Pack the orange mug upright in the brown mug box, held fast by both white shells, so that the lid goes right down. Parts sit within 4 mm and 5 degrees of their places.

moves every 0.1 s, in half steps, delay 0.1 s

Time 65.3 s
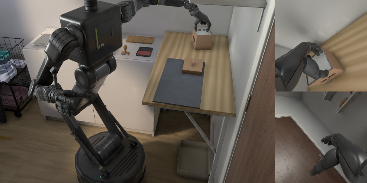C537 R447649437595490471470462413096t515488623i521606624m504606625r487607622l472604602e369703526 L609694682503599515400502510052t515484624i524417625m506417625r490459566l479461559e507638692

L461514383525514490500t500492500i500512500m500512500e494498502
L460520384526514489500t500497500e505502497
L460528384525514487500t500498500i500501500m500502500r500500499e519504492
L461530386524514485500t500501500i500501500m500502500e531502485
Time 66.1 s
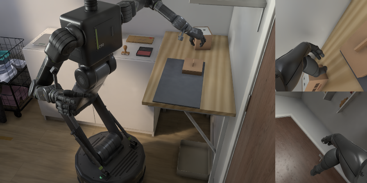C537 R447649437595490471470462413096t515488623i521606624m504606625r487607622l472604602e370703526 L596702643523588542405511528029t515475624i524431625m506431625r490459566l479461559e515637688

L465532398516508491500t500495499i500502499m500503499r500500499l500499499
L469528411511506492500t500499500i500501500m500501500r499500500l500500501
L477524433508506494500t500495499i500503500m500502500r500500499l500500499
L486520456505504497500t500502501i500500501m500500501r500500501l500500501
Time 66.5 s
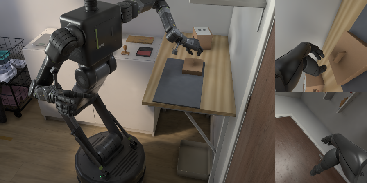C537 R447649437595490471470462413096t515488623i521606624m504606625r487607622l472604602e369703526 L589708624531581549407515534022t515471624i524433625m506434624r490459565l479461559e532637677

L494512477t500499500
Lt500503500
Lt500502500i500501500
Li500501500
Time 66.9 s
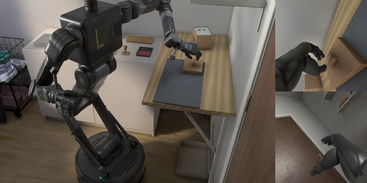C537 R447649437595490471470462413096t515488623i521606624m504606625r487607622l472604602e369703526 L587710619534579551408516536022t515471624i524433626m506434625r490459566l478461560e537638672

hold
hold
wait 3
L500520500503500500500
L499540498
